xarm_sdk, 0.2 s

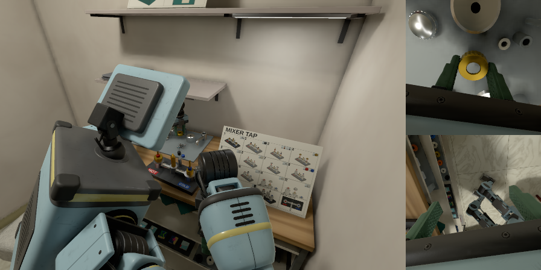R 299 -301 218, 0 0 -100, -77 -63 0, 110. L 588 459 53, 0 0 -100, 100 -4 0, 44. Base. Camera 99 -544 687, 48 72 -51, 83 -55 1
right.set_servo_cartesian([299.4, -301.3, 217.8, 179.9, 0.1, -50.8])
right.set_gripper_position(850)
left.set_servo_cartesian([587.7, 458.6, 52.6, 179.8, -0.3, 87.4])
left.set_gripper_position(338)
base.move(0.0, 0.0, 0.0)

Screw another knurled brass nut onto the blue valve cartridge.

right.set_servo_cartesian([299.0, -301.4, 217.8, 179.9, 0.0, -50.8])
left.set_servo_cartesian([581.8, 451.8, 53.6, 179.8, -0.3, 90.9])
left.set_gripper_position(277)
